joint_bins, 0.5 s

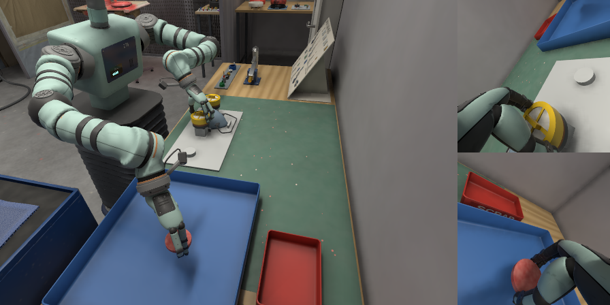R joints 76 67 -63 48 -135 70 -153, 662 -543 929, 0 0 -100, 76 -65 0, 51, tips 12 10 105, 17 75 108, 4 72 105. L joints 85 23 -66 102 78 -110 113, 482 -77 929, 1 0 -100, -97 23 -1, 60, tips 13 -2 105, 17 -75 107, 3 -74 105. Torso joints 207. Base. Camera 895 -797 1410, -31 72 -62, 93 37 -3

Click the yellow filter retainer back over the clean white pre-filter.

127 132 128 135 127 129 131 116 128 128 128 128 128 128 128 128 128 134 130 132 132 138 121 132 144 128 128 128 128 128 128 128 128 128 128 128 128 128
